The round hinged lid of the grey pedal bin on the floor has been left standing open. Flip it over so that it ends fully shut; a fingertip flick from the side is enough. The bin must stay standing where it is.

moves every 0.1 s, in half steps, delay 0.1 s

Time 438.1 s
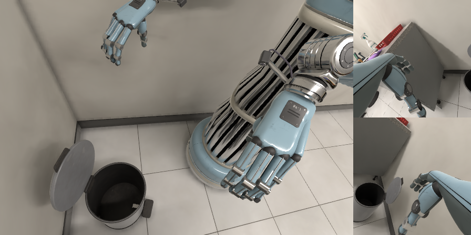C553 R478590376500600500445500416108t516523626i525655627m507655627r489656622l472656603e563537439 L549582286500600500555500584108t516477626i525345627m507345627r489344622l472344603e646542321

hold
Rt507504501i500504499m500501500
Rt536527500i501518492m500513499r500505499
Rt559558483i502532480m499537490r498520493l496505495
Rt554583457i503539468m498545482r495533484l491510489
Rt515587439i503530469m498545468r493537476l486517478
Rt483564450m499526476r494528475l487517477
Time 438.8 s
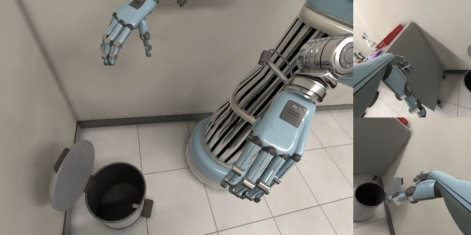C553 R478590377500600500445500416097t577576612i527688608m506690619r487676616l469659601e563537439 L549582286500600500555500584108t516477626i525345627m507345627r489344622l472344603e646542321

Rt480530476i501506491m500510488r497512486l492508488
Rt488509495i501500500m500498501r499505493l497502496
Rt496497509i502492512m500463532r500488514l499499501
Rt489492516i503479527m500392536r504435540l504469526
Rt480487518i503472531m501358485r508373516l516413525
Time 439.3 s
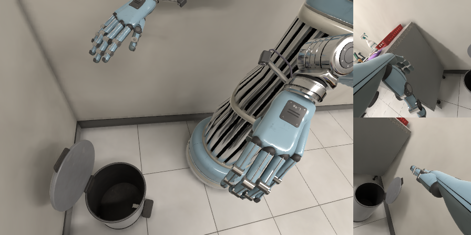C553 R478590377500600500445500416051t563636566i530701592m505706606r481701595l457672583e563537439 L549582286500600500555500584108t516477626i525345627m507345627r489344622l472344603e646542321

Rt476487513m501392441r509375459l522391484
Rt482492505i500487511m501455439r504425432l513422450
Rt491495502i499490507l508472452
Rt497497503m500499492l504497481
Rt498498503r500499496l502500495
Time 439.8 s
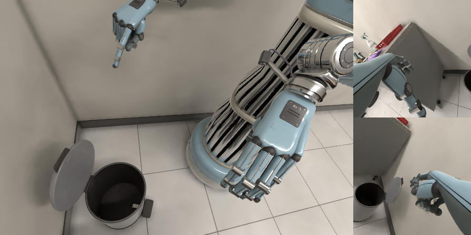C553 R478590377500600500445500416000t536621584i532671624m506562572r490559567l477558564e563537439 L549582286500600500555500584108t516477626i525345627m507345627r489344622l472344603e646542321

R500502500t499499501r500500498l501500497 L500502500
R500510500e496504509 L500510500e500512500
R500522500l501500498e492512515 L500522500e500524500
R501532502l501500498e494522514 L502532499e501534497
R502538499e493528513 L502540499e501540497
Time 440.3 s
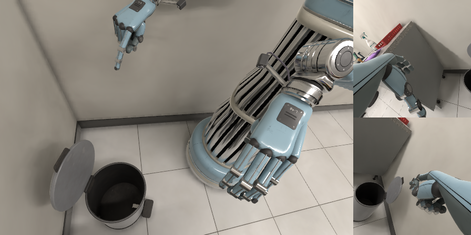C553 R478592377500600500445500416000t535619586i532667627m506562569r490558563l478558558e562539441 L549585286500600500555500584108t516477626i525345627m507345627r489344622l472344603e646544322

R502546499e494532510 L501548502e500544500
R501552502e493532508 L501552502e499546503
R501548502e495532507 L500548500e500544500
R500498500 L500498500e500498500
hold
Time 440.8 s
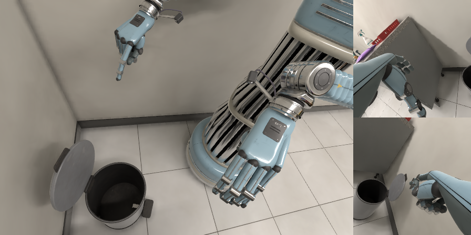C553 R478601376500600500445500416000t535619586i532667627m506562569r490558562l479558557e561545443 L549594286500600499555501584108t516477626i525345627m507345627r489344622l472344603e646553321

hold
hold
hold
R486504482496506493500
R472506463495514485500
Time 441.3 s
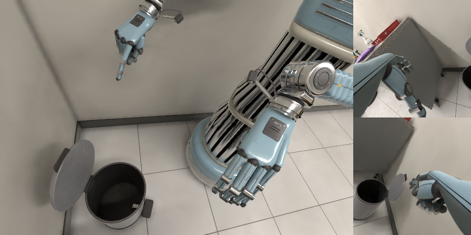C553 R478602376501600500445500417000t535619586i532667627m506562569r490558562l479558557e561545443 L549595287500600500555500584108t516477626i525345627m507345627r489344622l472344603e646553322

R456504449492520479500 L500500500
R444498443490524476500
R437490442490526476500
R432484447490526476500
R432480451490526476500
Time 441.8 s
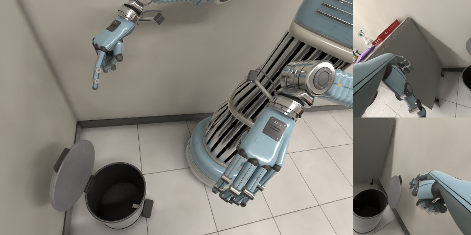C553 R465602361521597489430507429000t535619586i532667627m506562569r490558562l479558557e548547428 L549595287500600500555500584108t516477626i525345627m507345627r489344622l472344603e646553322

R432474454490526476500
R431474452490524476500
R432474454490524476500
R441480458492522479500
R454484467493518486500
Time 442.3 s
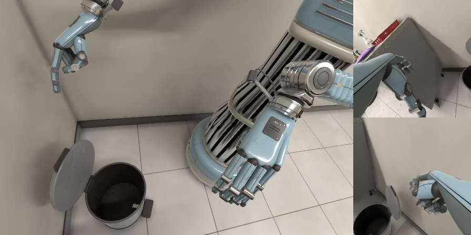C553 R447595347540588473418520446000t535619586i532667627m506562569r490558562l479558557e529539409 L549595287500600500555500584108t516477626i525345627m507345627r489344622l472344603e646553322

R475492481
R493498495500504500500
hold
hold
hold
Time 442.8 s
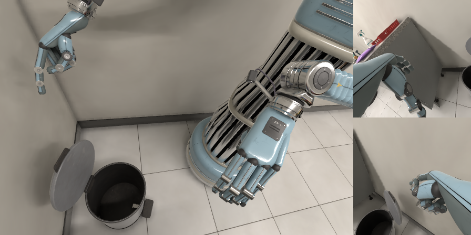C553 R442594344542585468416523451000t535619586i532667627m506562569r490558562l479558557e523534402 L549595287500600500555500584108t516477626i525345627m507345627r489344622l472344603e646553322

R500506500e499506498 L502506499e499506498
R500516500e499518498 L502516499e499518498
R500528500e500532500 L500530500e499532498
R501538502e499542503 L500538500e499540498
R501548502e497544499 L501548502e500544500
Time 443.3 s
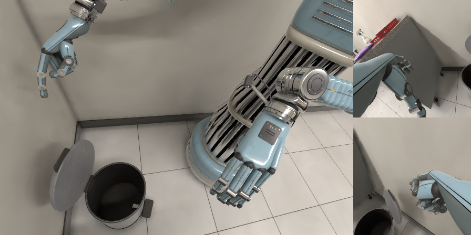C553 R442599344542585468416523451000t535619586i532667627m506562569r490558562l479558557e523538402 L549600287500600500555500584108t516477626i525345627m507345627r489344622l472344603e646557321

R500552500500500500500e496542497 L501552502502500499500e501544502
R500548500e497542499 L500548500e500544500
R500542500e498544501 L502542499e499544498
R501536502e500546504 L502536499e501544497
R503536501e500546504 L502538499e501544497
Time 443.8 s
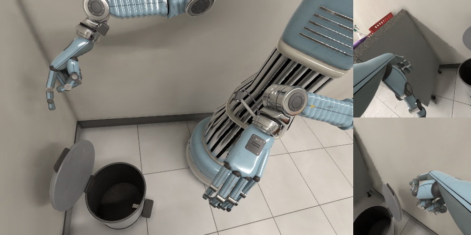C553 R442612344542585468416523450000t535619586i532667627m506562569r490558562l479558557e523550402 L549613287501600501555499584108t516477626i525345627m507345627r489344622l472344603e646569321

R503540501502500499500e501544502 L500540500e501544497
R500540500e498544501 L500540500e501544497
R500540500e499546503 L500540500e501544497
R500540500e499546503 L500540500e501544497
R500540500e501546502 L501540502e499544498
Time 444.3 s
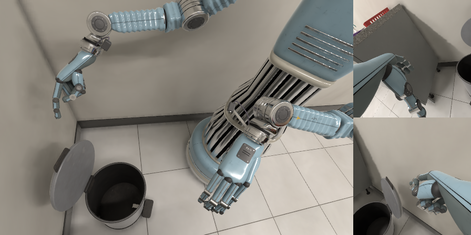C553 R443623344542585469416524451000t535619586i532667627m506562569r490558562l479558557e523562403 L549624287501600501555499584108t516477626i525345627m507345627r489344622l472344603e646581321

R500540500e499546503 L503540501e501544497
R502538499e500546504 L502540499e501544497
R502538499e500546504 L500538500e498544496
R500538500e500546504 L500538500e500542487
R500538500e500546504 L500540500e500540473
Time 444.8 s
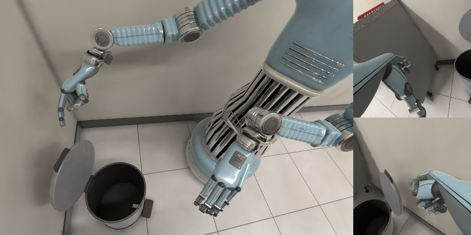C553 R443634344542585469416524451000t535619586i532667627m506562569r490558562l479558557e523575403 L549635287501600501555499584108t516477626i525345627m507345627r489344622l472344603e646593320

R500536500498500501500e499546507 L500536500e500540473
R500528500e500544509 L499528498e498542483
R502516499e500532509 L500518500498500501500e498532492
Re498514505 Le500516496
R500498500
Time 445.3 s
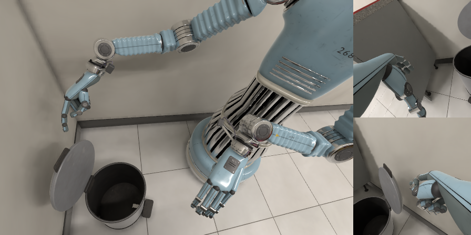C553 R442641344542585468416523451000t535619586i532667627m506562569r490558562l479558557e523586406 L549642287500600500555500584108t516477626i525345627m507345627r489344622l472344603e646603315

L500500500
hold
hold
R497520490
R493540477499498498500
R493558465
